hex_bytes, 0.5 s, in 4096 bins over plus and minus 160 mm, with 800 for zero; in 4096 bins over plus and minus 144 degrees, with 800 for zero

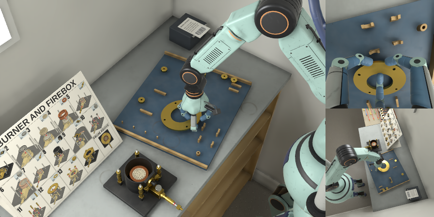R 113 1195 893, 7 100 -6, -94 5 -35, 36, tips 0 -25 132, 21 9 133, -27 15 135. Base. Camera 1229, 0 78 62, 100 0 0

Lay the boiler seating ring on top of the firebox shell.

9D76F883A803807800D948008008007F181080C7F87F17F6800800800
